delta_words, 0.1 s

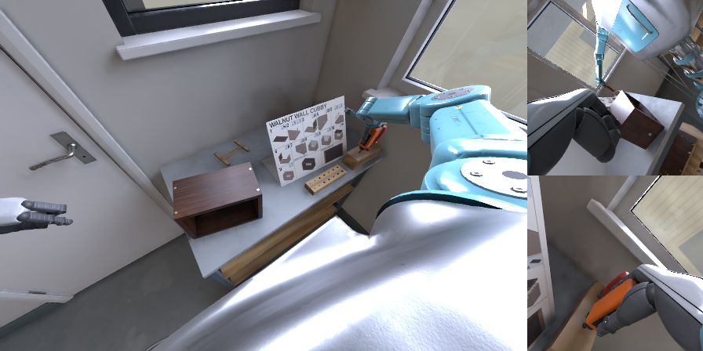R 477 521 623, 13 99 6, 86 -15 49, 42, tips 11 9 127, 23 67 129, 3 65 135. L -451 379 160, 25 93 27, -92 32 -23, 0, tips 21 -44 81, 17 -48 124, 6 -43 74. Base. Head -34 52. Camera 1467, 0 79 61, 100 0 0

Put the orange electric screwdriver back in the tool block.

R right 0 open 2t500499500i499502500m501501500 L right 0t501499500i500500500m500500500 B500500500
